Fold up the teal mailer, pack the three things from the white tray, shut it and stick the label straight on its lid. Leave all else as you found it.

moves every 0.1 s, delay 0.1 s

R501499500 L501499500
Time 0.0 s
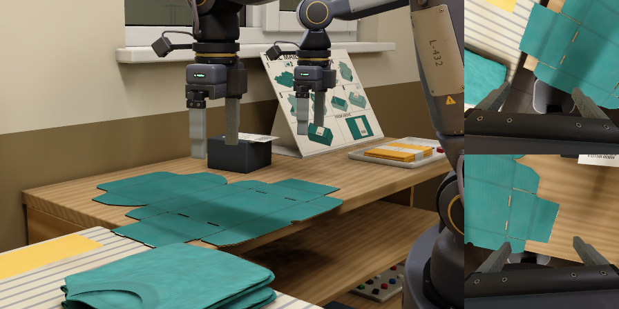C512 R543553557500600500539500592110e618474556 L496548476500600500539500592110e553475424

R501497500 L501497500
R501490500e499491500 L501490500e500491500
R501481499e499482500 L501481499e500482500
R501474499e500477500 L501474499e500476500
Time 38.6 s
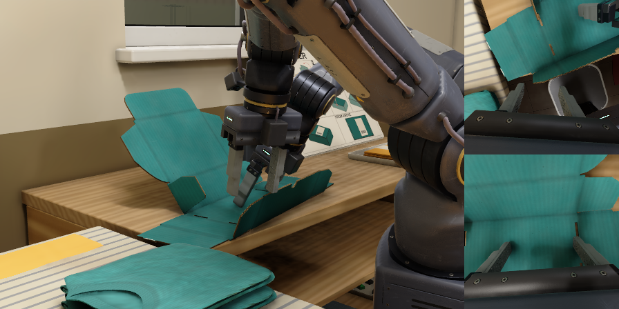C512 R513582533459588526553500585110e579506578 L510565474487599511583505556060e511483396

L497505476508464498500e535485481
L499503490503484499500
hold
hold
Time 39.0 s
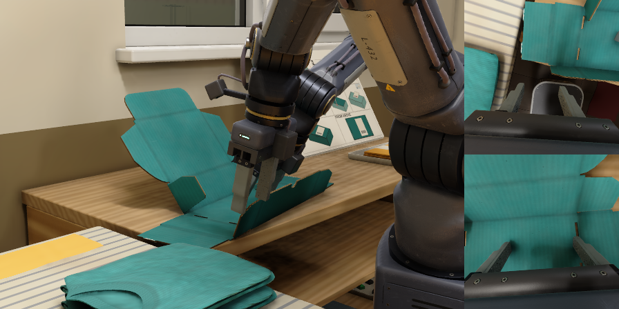C512 R513582533459588526553500585110e579506578 L508566466484598514553497585060e525476387

L494519503500502501500
L489537505e469516512
L487536507500502501500e465522511
L487522508
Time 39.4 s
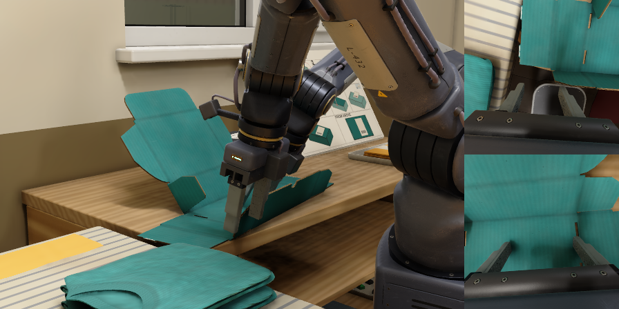C512 R513582533459588526553500585110e579506578 L505576467484598514554497584060e519479390

L483510510500501500500
L480505511500500498500
L480502515500500495500
L483501518499500493500
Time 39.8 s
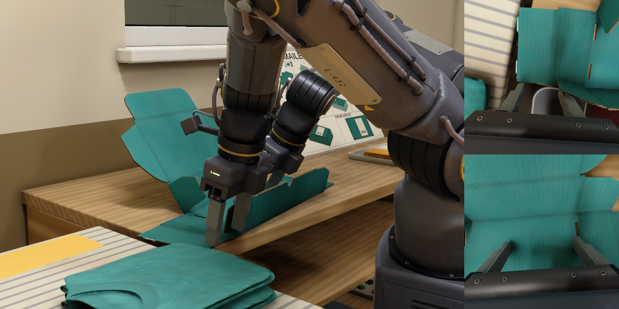C512 R513582533459588526553500585110e579506578 L498580471486598515555495583060e510486393

L486501525498500491500e472524518
L492501528497500490500
L500501530496500489500
L508501528496500491500
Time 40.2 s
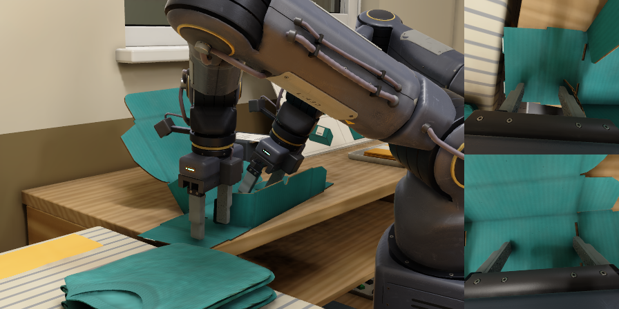C512 R513582533459588526553500585110e579506578 L493581481499599511554491583060e499495400

L513500523
L515500517499500499500
L519499512e496501512
L521500508
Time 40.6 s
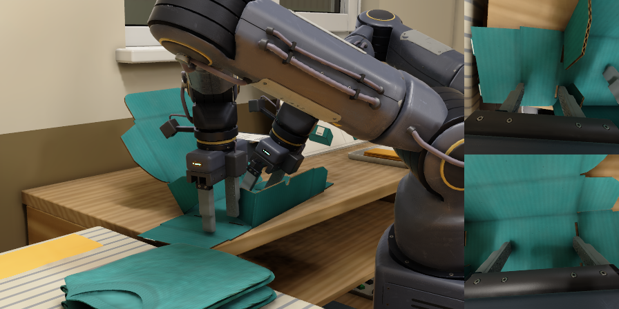C512 R513582533459588526553500585110e579506578 L498581490506600508554490584060e494498410

L523500504
L522500500
L515499499
hold
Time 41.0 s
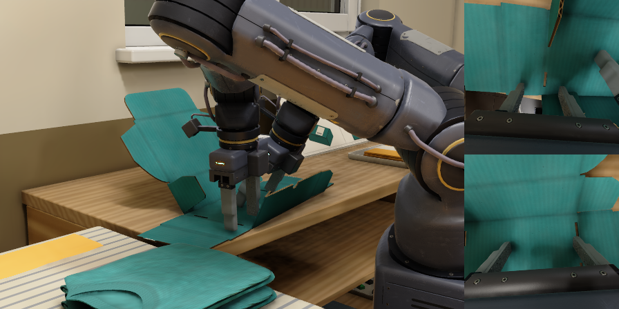C512 R513582533459588526553500585110e579506578 L507581491505600508554490584060e494497413

hold
L499500501500500500520
L489500507
L479500514
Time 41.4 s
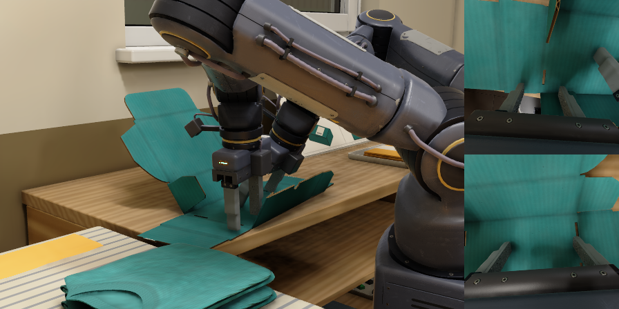C512 R513582533459588526553500585110e579506578 L507581491505600508554490584061e494497414

L473501517e491514511
L474501516
L482501509497500505500
R501507502 L493501502494500510500
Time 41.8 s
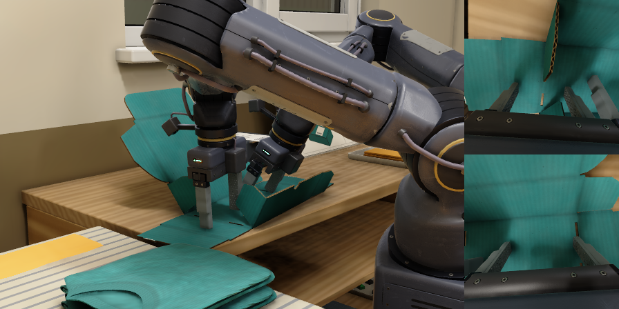C512 R513582533460588526553500585110e579506578 L496582498505600508554491584080e491501418

R501491502 L499504499495500509500
R504471502499499499460 L501506499
R516451503497499497460e528473503 L501508499
R533446505495499494460e542471508 L502509499
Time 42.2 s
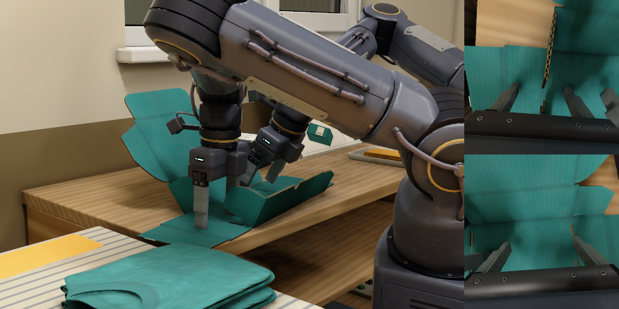C512 R514574533461589524553500585110e582502578 L495583498496600503554500584080e491499423

R549460512494500493500e555476513
R560476518494500492463e565482514 L502510499
R567493522494500492500e572491513
R570504522494500492500e574498511
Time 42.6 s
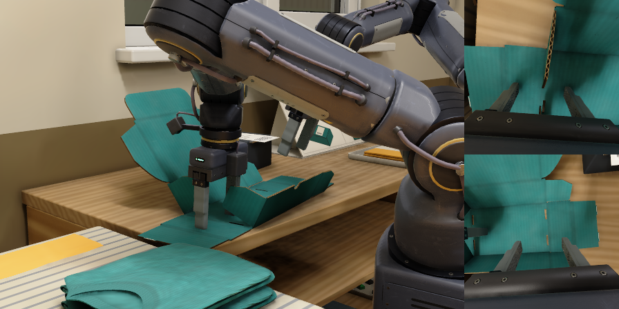C512 R534560539469594516553502585070e603492582 L495583498496600503554500584080e491499423

R569515520494500492500e572506508
R563520516494500492500e563510503
R541515509496501494500e540509501
R516506503
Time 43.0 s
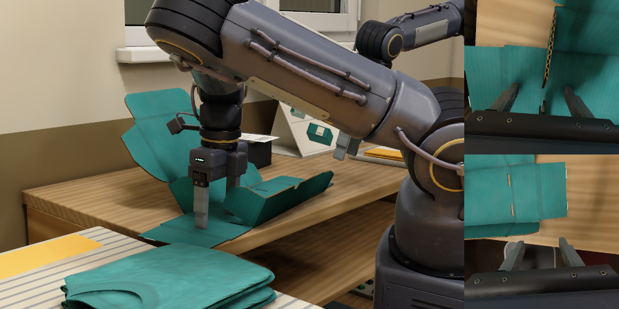C512 R561566546479597508553504585060e633493585 L495583498496600503554500584080e491499423

R502501500500500499500
hold
R500503500
R494520503501500501500
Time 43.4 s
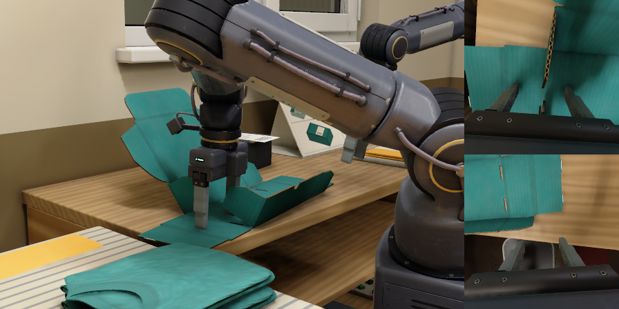C512 R562566546480598508553504585060e637494585 L495583498496600503554500584080e491499423

R488536507e479518512
R485535510501500501500e478521514
R485523511
R483510512499500500500
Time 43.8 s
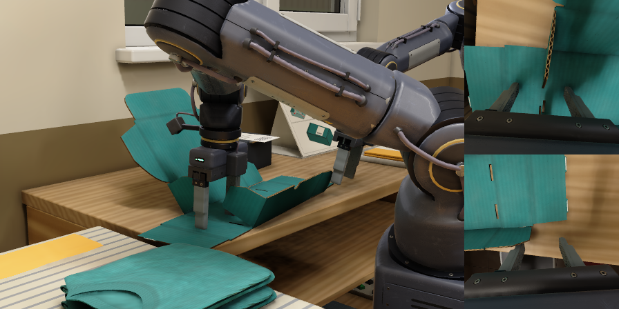C512 R557579550479597509553503585060e630500589 L495583498496600503554500584080e491499423

R481507514497500499500
R477508514496501496500
R475501508495500496500e479514505
R473500502494500494500e471515504
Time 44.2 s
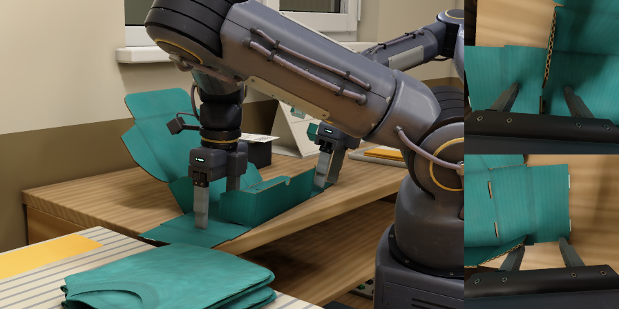C512 R549581554481598504553507585060e626504592 L495583498496600503554500584080e491499423

R472500495492500492500e465516503
R474500487492500492500e462513500
R478500481494500493500e463509497
R485500479497500496500e472504496
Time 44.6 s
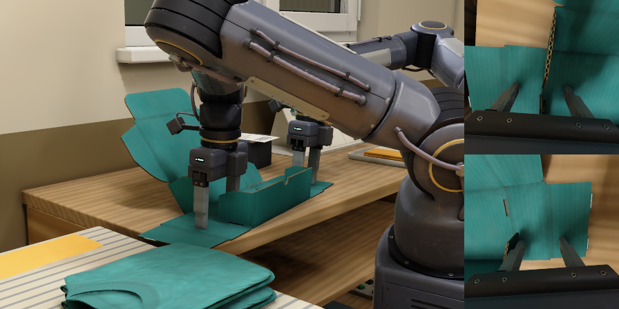C512 R538581552492599493553510584060e612511593 L495583498496600503554500584080e491499423

R491499479e480502496
R498499479
R503500478
R507500478
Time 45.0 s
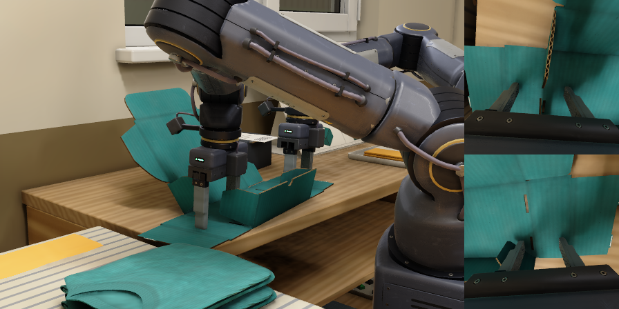C512 R535581543495599491553510584060e603512591 L495583498496600503554500584080e491499423

R510499480
R508499487
hold
hold
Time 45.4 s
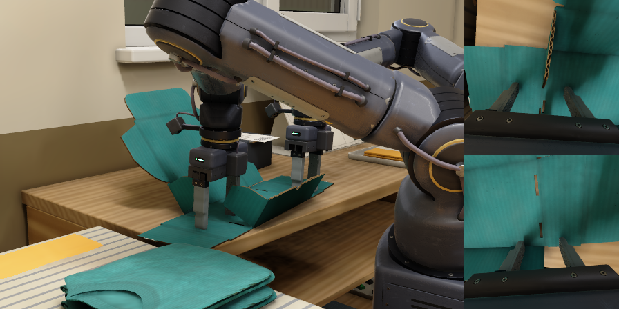C512 R538581536494599492554510584060e601509590 L495583498496600503554500584080e491499423

R500500503
R496497518e508505504
R494492534500501500500e515503505
R501483542501508498500e523493504
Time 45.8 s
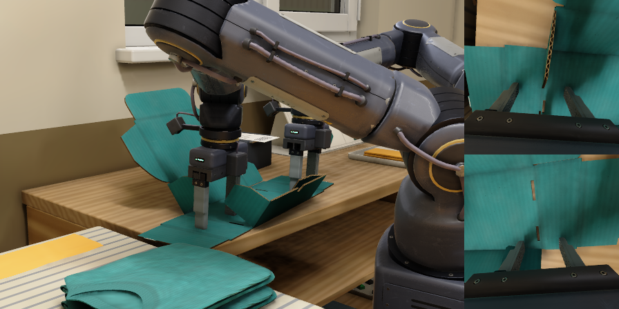C512 R537580541494599491554511584060e602510591 L495583498496600503554500584080e491499423

R510475539502517497540e527482500
R514469531498531498540e533478497
R513468523492542499540e536479496
R503473519489548499540e528483496
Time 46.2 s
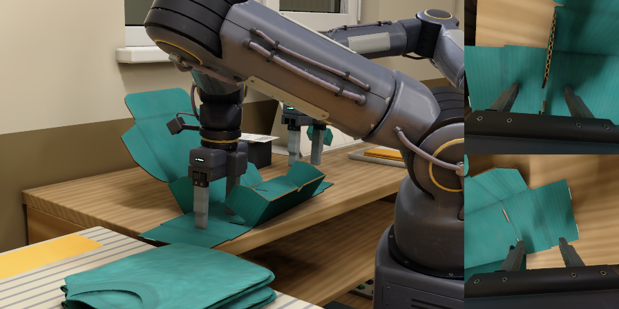C512 R540570556494599491578510562066e613505591 L495583498496600503554500584080e491499423

R492481520488549498537e514489496
R479490518487548497500e499497498
R470497516486547495500e486503500
R459504510485547494500e473508501
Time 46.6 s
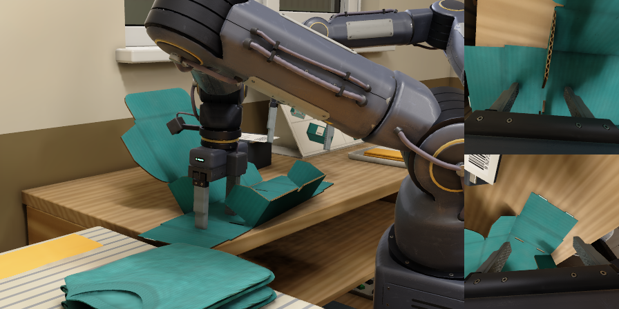C512 R535563564487597479599512495110e621500590 L495583498496600503554500584080e491499423

R455508505486544493500e468511501
R469507501490529495500
R488503500496512499500
hold
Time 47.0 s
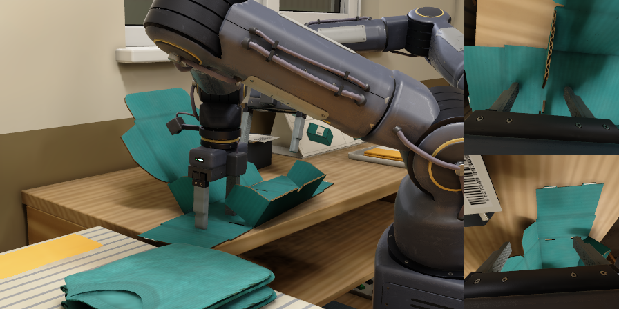C512 R521565566482594471584499446110e609503590 L495583498496600503554500584080e491499423

hold
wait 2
R500499499
hold
hold
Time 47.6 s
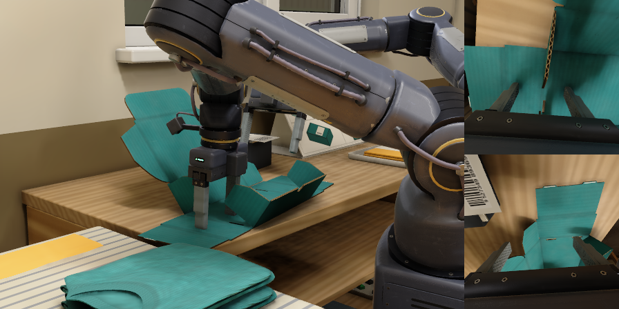C512 R521565566481594471584500446110e610503590 L495583498496600503554500584080e491499423

R500500499
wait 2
R500523494
R502542489501499500500
R512536485502496500500e501511504
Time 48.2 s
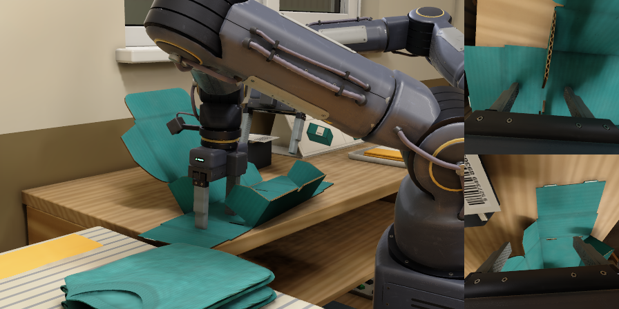C512 R521568565481594471584500446110e609504590 L495583498496600503554500584080e491499423

R522513485505491500500e512499502
R529503489509482501500e514493500
R529503492512472502500e511492499
R523503493514466502500e504493498
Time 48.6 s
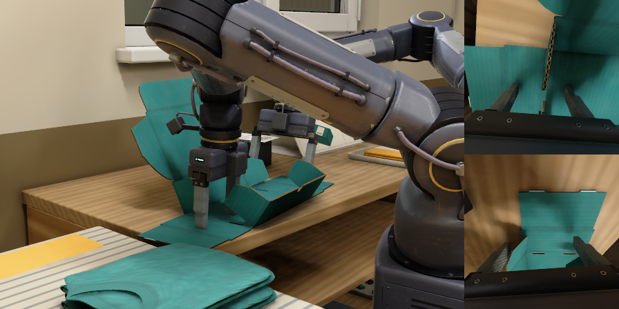C512 R528578560484596476590505458110e612505591 L495583498496600503554500584080e491499423

R514502492516463502500e495493496
R502501492518461501500e482494494
R491499493519460500500e473496493
R483499497517459500500e470500493
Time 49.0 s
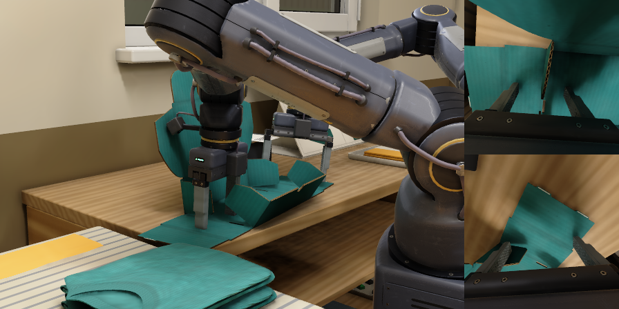C512 R534579557489599491599511509110e611502590 L495583498496600503554500584080e491499423

R478500501514460501500e474504495
R474501503512463502500e477508496
R471503502510466503500e479510497
R470504502508472503500e480511497
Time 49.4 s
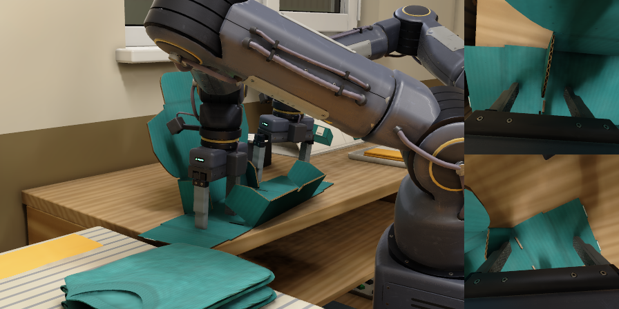C512 R525579557489599507578504563110e600503587 L495583498496600503554500584080e491499423

R473503503506479503500
R483501501503488502500
R493500500
hold
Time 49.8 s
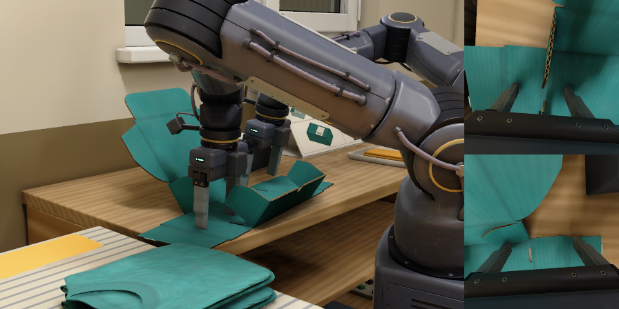C512 R515580558482598511554500584110e593507586 L495583498496600503554500584080e491499423

R503499498
R514494484501501501500
R524490470502500503460e509484497
R522489469503500505460e507484496
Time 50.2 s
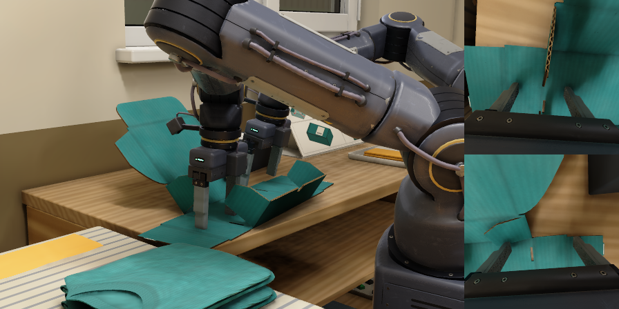C512 R517579556482598511554500584110e594505586 L495583498496600503554500584080e491499423

R513491477503500505460e502488495 L502508499500500500460
R500495492501500502500e497497497 L502499499
R491499504499500498460 L504489499501500502500
R487501511497500495460 L509483495506500510500e512480488
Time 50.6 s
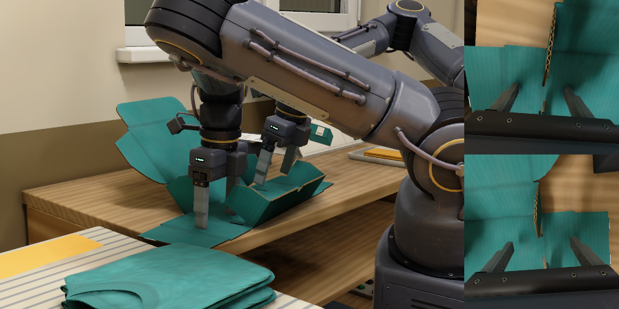C512 R522576546476596515554500584093e596500584 L496583498496600503554500584080e491499423

R487502512497500495460 L516482490511500518500e520470481
R488502511497500495466 L519485486514500522500e525466481
R488502511497500496500 L519486488514500521500e525469487
R493501507 L512491492509500513500
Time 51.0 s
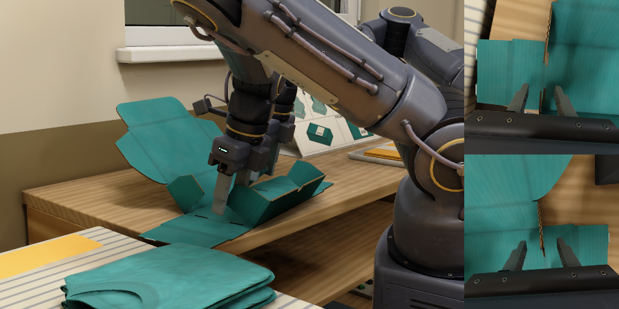C512 R516577551483598511554500584046e592504585 L501576495474595516554501584040e499487417

R497501503500500499500
hold
R500500499500500500500 L500500500500500500500
hold
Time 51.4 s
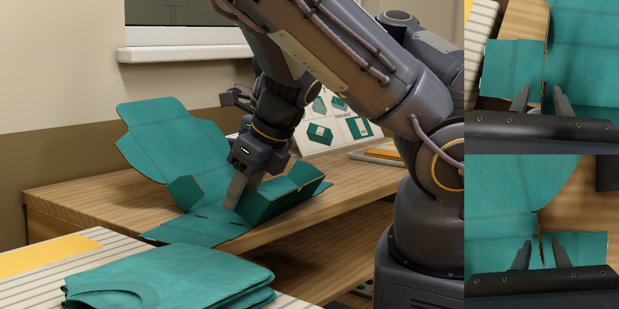C512 R514577553486598509554500584036e590505584 L503574493464590523554500584040e503483415

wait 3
L501499499
L502499499
hold
hold
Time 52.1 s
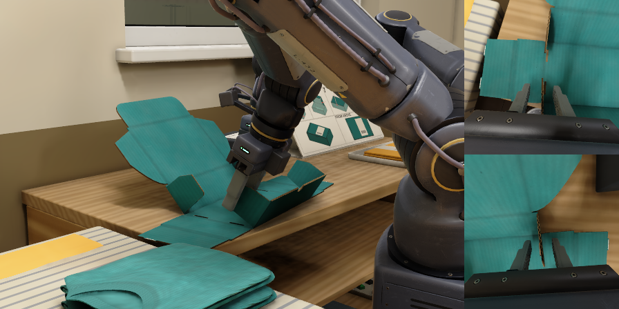C512 R514577553485598509554500584036e590505585 L504574493464590523554500584040e503482414

hold
R500501499499500498500 L502500501
R499502497498500496464 L503500503500500500460
R499502498498500497500
hold
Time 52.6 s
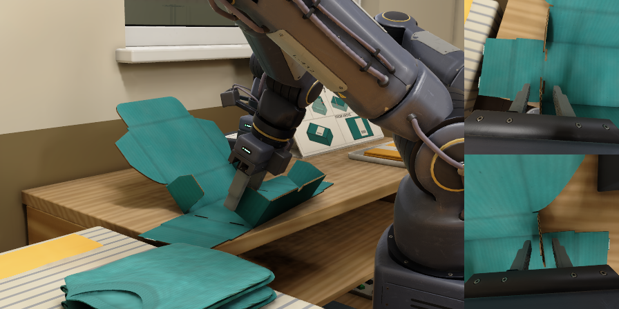C512 R514578553488599508554500584036e589506584 L504574493464590523554500584040e503483415

hold
hold
R500500499
R500500499501500501500 L500500500499500498500
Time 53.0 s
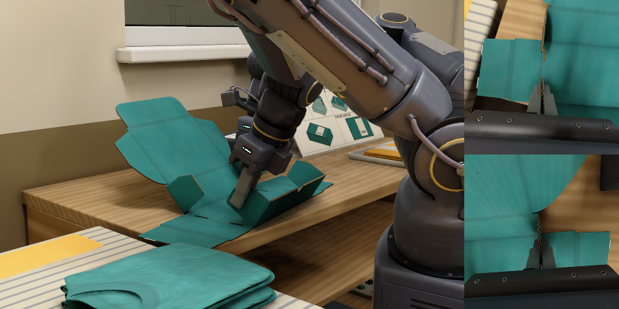C512 R513578553489599507554500584002e588507584 L504574493464590523554500584002e503483416

R502501499506500509500 L497504502492500489500
R504502498511500517500e515489502 L494508504486500478500e481523509
R505504498514500522500e516489502 L493511504483500473500e474534515
R505504498515500523500e510492501 L495511503483499474500e474536520
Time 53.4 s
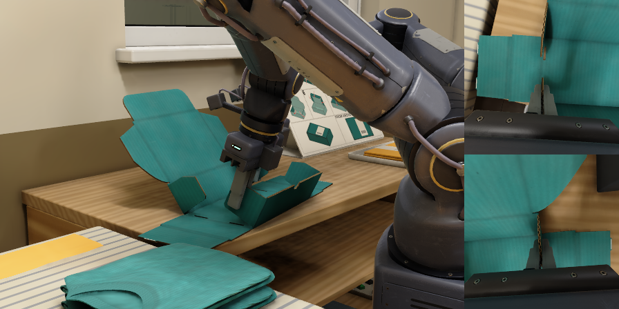C512 R514579552477596515554500584002e592504584 L503576494479597513554500584002e499487417

R505505499515500524500e503498500 L498507502489500483500e484524516
R504506498514499522500e496507502
R503506498509499515500
R501506498
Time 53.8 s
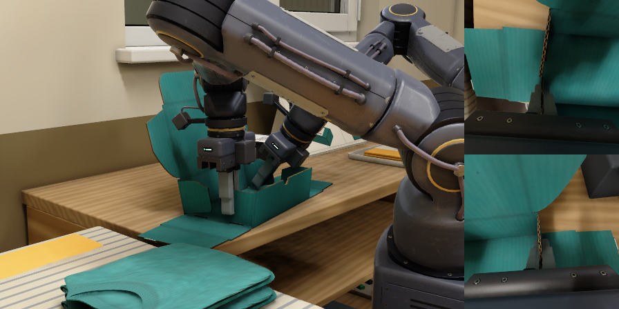C512 R515580551446577534554500584002e594503585 L501579495504600497554500584002e492497423

R500506499 L500500500500500500500
hold
hold
L500500500500500500518
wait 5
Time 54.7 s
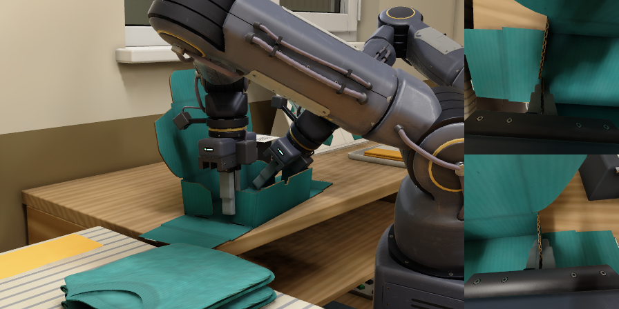C512 R516581551443574536554500584002e593504585 L502579495504600497555500584002e492497423

hold
hold
hold
hold
L500486500
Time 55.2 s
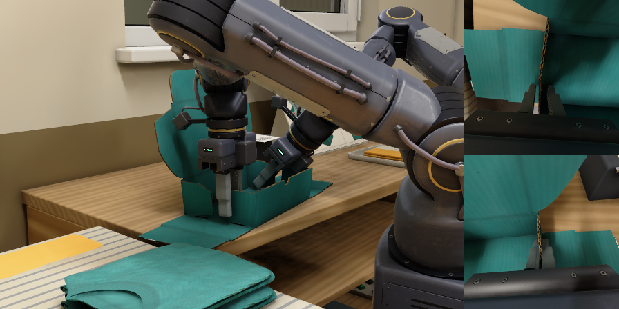C512 R516581551443574536554500584002e593504585 L501579495504600497554500584020e492497423

L500463500
L493448495502499501532e516477483
L481449486506499500500e518482469
R501506500498500502500 L469458476509499499500e519488458
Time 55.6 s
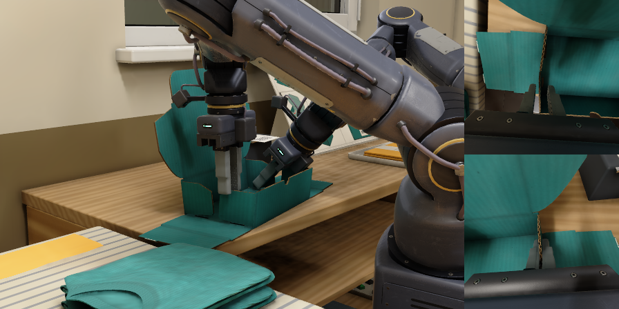C512 R516581551443574536554500584002e593504585 L500567495504600498554500584020e496491420

R501505500493500505500 L464466468509500499500e520492454
R501505501488500508500 L463475461509499499500e521497454
R501505501486500509500 L463483457509499499500e520502455
R501504501486501509500 L462493455510499500500e518508457
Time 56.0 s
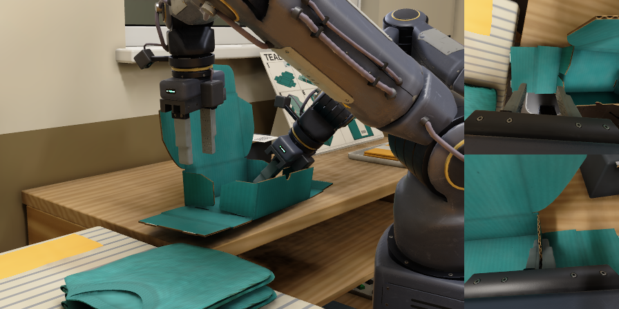C512 R516581551439573530553510584002e598505588 L486552483505599511553488584052e504487402

R501504501487501508500 L463503454510499500500e514515461
R501504501490501507500 L474518467507499500500e506519472
L491533488e495519488
L504534507501500500500
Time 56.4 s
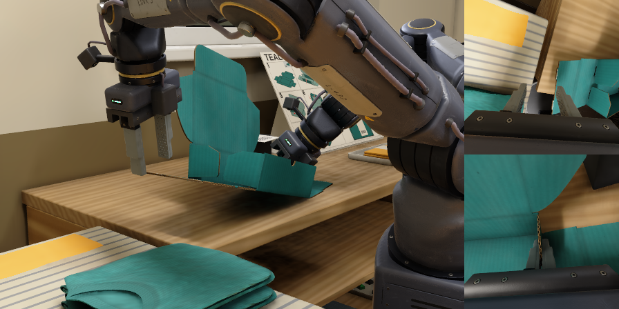C512 R516581552431570517551531581002e609510592 L472553466506597524552476582052e510492385

L509521514
R500504500502501499500 L509505513502500499500
R500504500504501498500 L508496510504500498500
R500505499506501497500 L509492511506500496500
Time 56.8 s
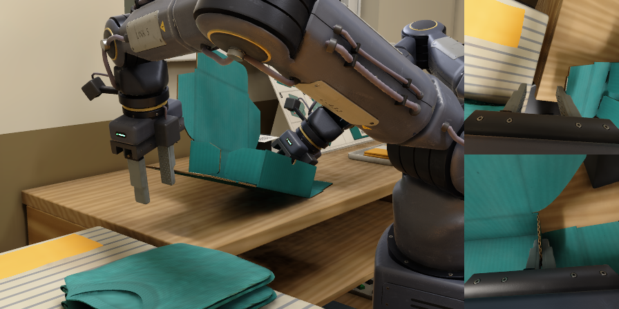C512 R516581552431570517551531581002e609510592 L474563469506596526552475582051e507496386

R500505499507501496500 L511490515507501495500
R500505499507501496500 L514491519507501495500
R500505499507501496500 L516492523508500495500
R500506499507501496500 L517496525508500496500e492511502
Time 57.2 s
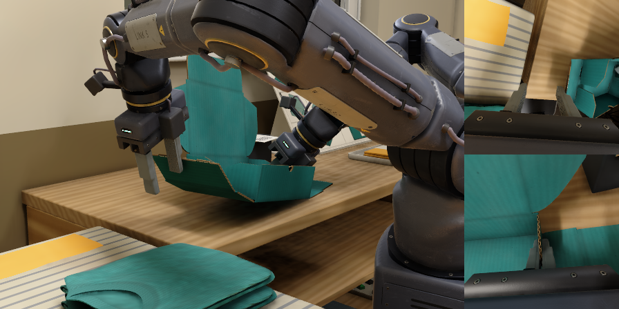C512 R516581551435573524552519583002e603507590 L477559475512593535550464579052e506498385

R500506499507501496500 L516500525508500497500
R500506499507501496500 L515505525509499498500
R500506499508500496500 L516508527510497499500
R500506500506500496500 L516508528509496502500
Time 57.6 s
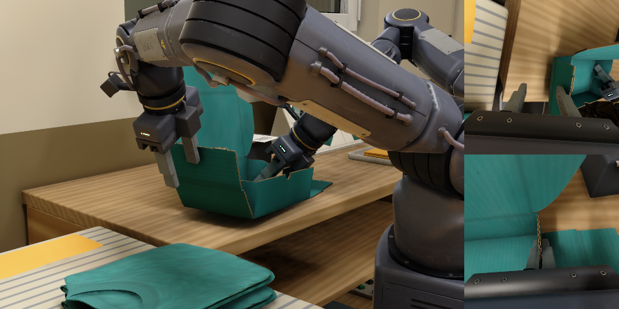C512 R516581551440574532553507584002e596504587 L483559485516588545547453574052e503502386

L516504530507495506500e497496508
R501506500501501500500 L513504528507494509500e500488509
L507507521507492511500e505482508
L504511516506491512500
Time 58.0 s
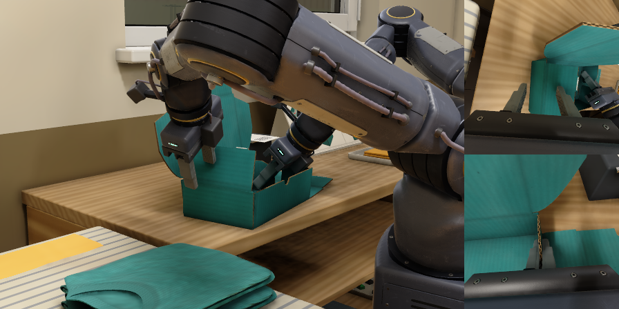C512 R516581551443574536554500584002e593503585 L489562497507583556546447572052e502500389

L504515516505491513500
L505516516503492514500e511456538
L505513512497494516500e509460544
L504510508491496519500
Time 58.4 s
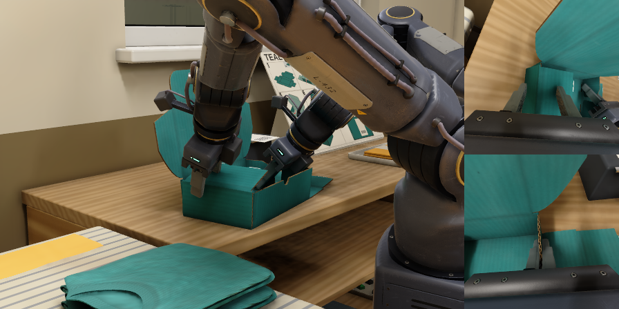C512 R516581551443574537554500584002e593503585 L491568503485577562546450574052e506487398

L501509506488496521500
L499510506484496524500
L497511505479497529500
L497510502475499530500
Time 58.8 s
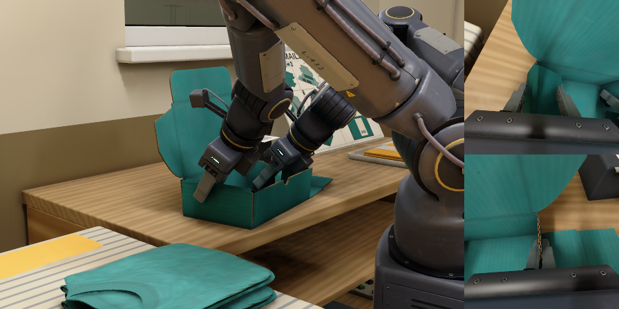C512 R516581551443573537554500584002e592503585 L492572506459578548553477582052e503482415

L496509497473500528460
L495507494477500520460
L496505494486499511460
L497502494
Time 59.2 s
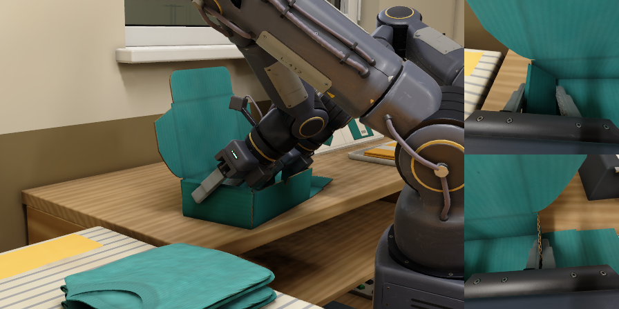C512 R516581551443574537554500584002e592503585 L490576506431569523553525581052e499486441

L497500494
L497499494500500500490
L499500498500501499490
L498499496500500500490
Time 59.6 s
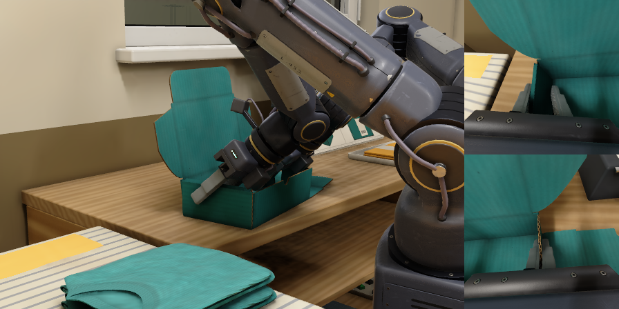C512 R516581551443574537554500584002e592503585 L489576504428567519551531580033e500486442

L498499496500500500466
L499499497
hold
hold
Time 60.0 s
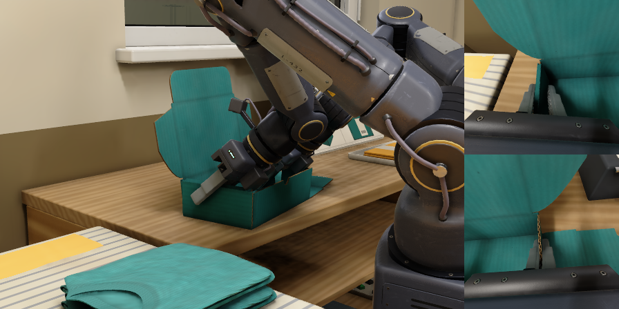C512 R516581551443574537554500584002e592503585 L488576503429567520552531580022e500485440

hold
hold
hold
L500502499502498499500
